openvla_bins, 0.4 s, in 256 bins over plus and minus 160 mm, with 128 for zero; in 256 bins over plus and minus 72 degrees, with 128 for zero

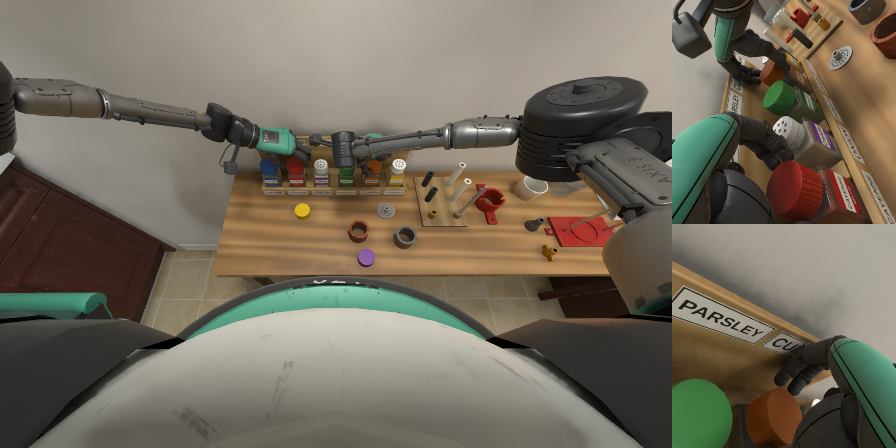R 110 -180 661, 28 34 90, 50 -85 17, 54, tips 15 12 124, 24 81 125, 6 81 126, -10 41 63, -22 40 58. L -123 -177 660, 19 23 95, -98 13 16, 54, tips 15 -12 124, 24 -80 125, 7 -81 125, -10 -41 64, -21 -40 57. Base. Head 0 63. Camera 1433, 0 -44 -90

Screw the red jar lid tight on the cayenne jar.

128 129 127 130 94 60 143 128 128 128 128 128 128 128 128 128 128 128 130 128 128 129 130 129 127 130 97 59 142 128 128 128 128 128 128 128 128 128 128 128 129 128 128 130 128 128 128 128 128
